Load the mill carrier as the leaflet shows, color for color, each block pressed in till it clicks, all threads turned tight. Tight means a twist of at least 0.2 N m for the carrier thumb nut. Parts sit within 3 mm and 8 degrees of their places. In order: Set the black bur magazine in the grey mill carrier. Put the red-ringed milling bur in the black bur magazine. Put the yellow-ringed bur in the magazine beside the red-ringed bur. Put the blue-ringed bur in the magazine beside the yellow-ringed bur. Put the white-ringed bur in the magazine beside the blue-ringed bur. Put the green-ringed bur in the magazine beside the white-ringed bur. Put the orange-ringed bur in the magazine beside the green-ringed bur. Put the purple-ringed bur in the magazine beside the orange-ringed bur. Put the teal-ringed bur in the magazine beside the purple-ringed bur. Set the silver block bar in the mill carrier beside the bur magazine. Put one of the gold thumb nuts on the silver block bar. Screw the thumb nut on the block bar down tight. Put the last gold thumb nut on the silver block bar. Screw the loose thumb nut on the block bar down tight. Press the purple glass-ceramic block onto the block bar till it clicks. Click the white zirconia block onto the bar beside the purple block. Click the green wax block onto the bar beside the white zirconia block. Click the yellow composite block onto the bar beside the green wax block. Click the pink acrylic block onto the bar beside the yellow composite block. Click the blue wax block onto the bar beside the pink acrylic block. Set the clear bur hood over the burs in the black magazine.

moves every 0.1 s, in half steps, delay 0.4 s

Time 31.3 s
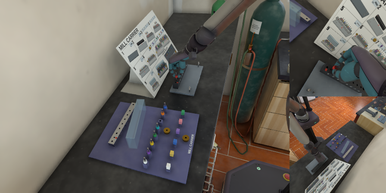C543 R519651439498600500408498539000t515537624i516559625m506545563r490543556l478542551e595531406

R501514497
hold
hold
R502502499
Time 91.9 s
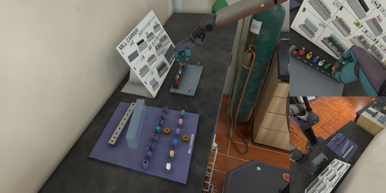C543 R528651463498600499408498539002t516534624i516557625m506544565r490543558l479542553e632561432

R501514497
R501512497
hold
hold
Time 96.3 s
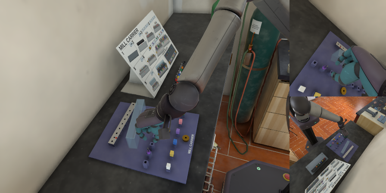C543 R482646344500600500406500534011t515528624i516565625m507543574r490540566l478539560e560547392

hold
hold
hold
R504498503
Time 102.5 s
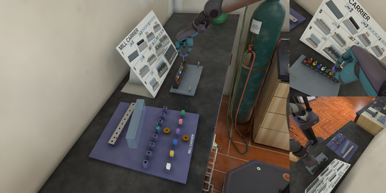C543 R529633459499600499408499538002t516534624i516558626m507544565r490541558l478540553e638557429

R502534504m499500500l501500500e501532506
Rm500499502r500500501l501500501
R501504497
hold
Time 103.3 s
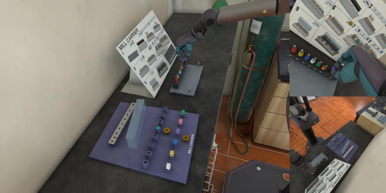C543 R531647468498600500408498539002t516534624i516558626m507544565r490542558l479541553e641578435

R499498494
hold
hold
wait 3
R502502499
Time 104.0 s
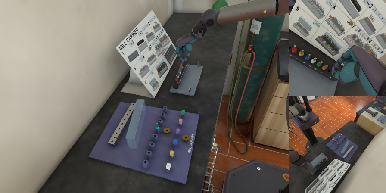C543 R530647468498600500408498539002t516534624i516558626m507544565r490542558l479541553e641578435

R502504499497500499500
R502506499
R501506497
R501504497500500500500
R501504497
R501504497
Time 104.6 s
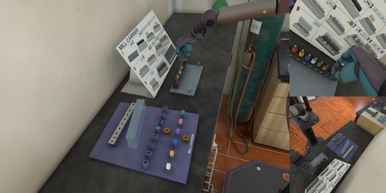C543 R530647468498600499408498539002t516534624i516558626m507544565r490542558l479541553e641578435

R502504499
R501506497
R502508499
R501512497
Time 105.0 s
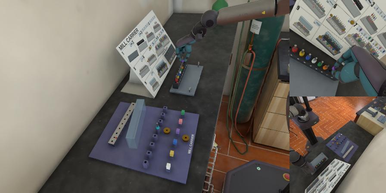C543 R530648468498600499408499539002t516534624i516558626m507544565r490542558l479541553e641579435

R501514497
R501514497
R501514497
R503514496
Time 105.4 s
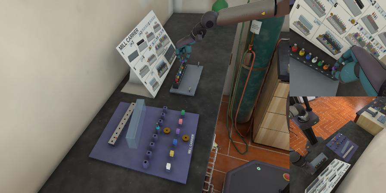C543 R530650468498600499408499539002t516534624i516558626m507544565r490542558l479541553e641580435

R503514496
R501514497
R501512497
R501508497
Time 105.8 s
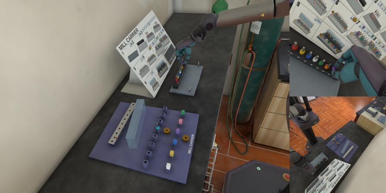C543 R530652468498600499408499539002t516534624i516558626m507544565r490542558l479541553e641581435

hold
hold
hold
Rt500503499i500496499
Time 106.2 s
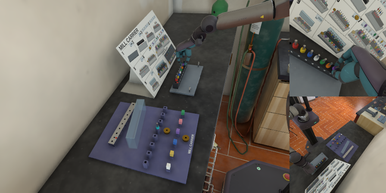C543 R530655468498600499408499539002t516534624i516558626m507544565r490542558l479541553e640582436

Rt500501500i500499500
Rt500498500i500501500
Rt500496500i500503500
Rt500494500i499508500m500500501r500500501l500500501
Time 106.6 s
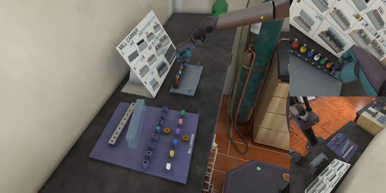C543 R531655468498600499408499539002t516534624i516558626m507544565r490542558l479541553e640582436

Ri499507500m500500502r500499504l500499503
Rt499498500r500499505
Rm499500502r500499504l500500503
Rm499500502r500499503l500500502
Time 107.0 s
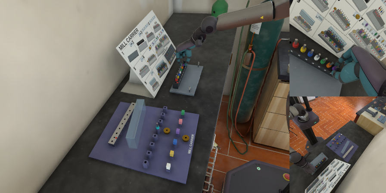C543 R531655468498600499408499539006t516531624i516560626m507544566r490542558l479541553e640582436

Rm500500502r500499503
R501492497m500500502r500500502l500500501
R500470496i500499499m500500502l500500501
R499442485m500500502
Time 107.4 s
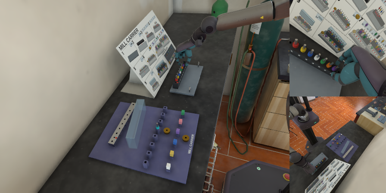C543 R531655468498600499408499539012t515528624i515566626m506544568r490541563l478541556e640582436

R494418456m500500502
R486410422502498499500m500500502l501499501
R478426388m500500502
R473448366m500500502
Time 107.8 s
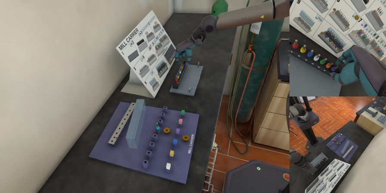C543 R530652467498600499408499539012t515528624i515566625m506544571r490541566l478541558e641580435

R471472352500498500500l500499501e475438486
R469488343e463448489
R466498343499498498500e450458494
R461502345499496498500e436464496
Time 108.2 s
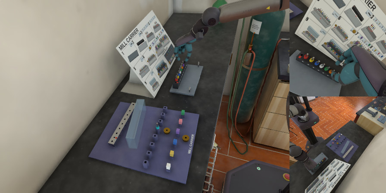C543 R528640454498600500408499538012t515528624i515566625m507544573r490541566l479540559e640569433

R454504346e420472497
R449506349e408482499
R441504351500498500500e392492498
R437504355e381496495
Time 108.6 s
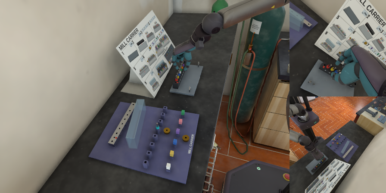C543 R522639430499600500407499537012t515528624i515566625m507544574r490541566l478539560e634561431

R430504356500498500500e371500488
R426504360e363504481
R422504362500498500500e356512471
R419508364e354514463
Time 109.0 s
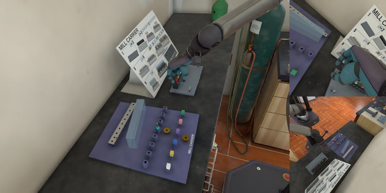C543 R513640408499600500407500536012t515528624i515566625m507544574r490541566l478539560e619559431

R420516366500498500500e354522454
R426528378e366528451
R445542407e393536460
R465548439e426536472
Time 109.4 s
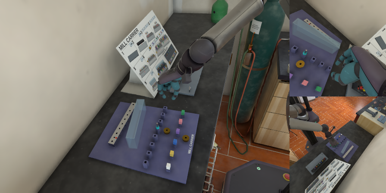C543 R501641387500600500406500535012t515528624i515566625m507544574r490541566l478539560e597560428

R484538468500498500500
R494522487
hold
hold
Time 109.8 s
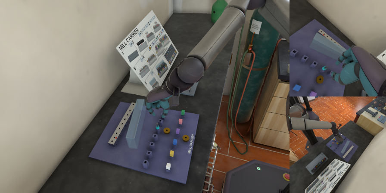C543 R491646371500600500406500535012t515528624i515566625m507544574r490541566l478539560e579564421

hold
hold
hold
hold
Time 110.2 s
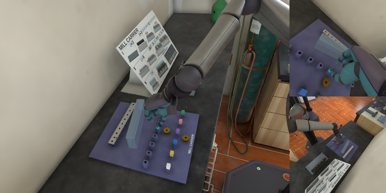C543 R490649369500600500406500534012t515528624i515566625m507544574r490541566l478539560e577566421

R504498503
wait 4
R502512499
R502524499503502501500
R502536499
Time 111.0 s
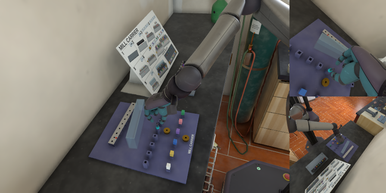C543 R490649370500600500406500534012t515528624i515566625m507544574r490541566l478539560e577566421

R502540499
R503536501
R502530499e494526505
Re495520503
R502510499
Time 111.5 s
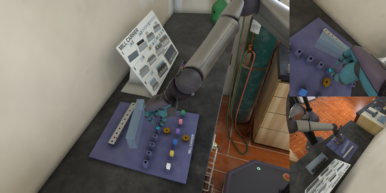C543 R490653370500600501406500534012t515528624i515566625m507544574r490541566l478539560e575568420

hold
R503500501
hold
hold
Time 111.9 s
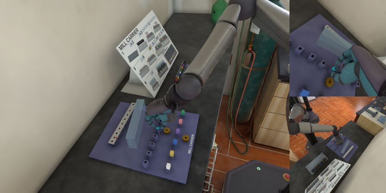C543 R490657370500600501406500535012t515528624i515566625m507544574r490541566l478539560e574571421

Rt500505500i500496500
hold
Rt500505500i500496500
Rt500505500i500496500
Rt500505500i501496500
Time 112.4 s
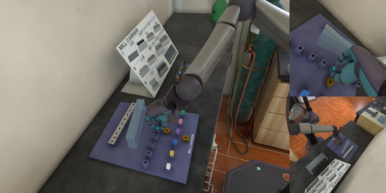C543 R490658370500600501406500535010t515529625i515565625m507544574r490541566l478539560e575572421

Rt500505500i501496500
Rt500503499i500498499
Rt501507497i501494498m500500499r500500499l501500499
Rt501512495i501489496m500500497r500500497l501500497
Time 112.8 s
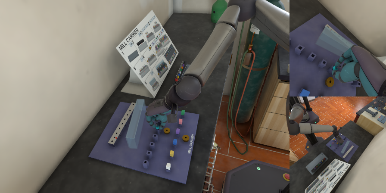C543 R490658370500600501406500535002t515535625i516560625m507544574r490541566l478539560e575572421

Rt501513496i502488496
Rm500500497r500500497l501500497e496480491
Rm500500497r500500497l501501497e491442473
Rm500500497e482410451
Rm500500497r500500497l500500498e480394434
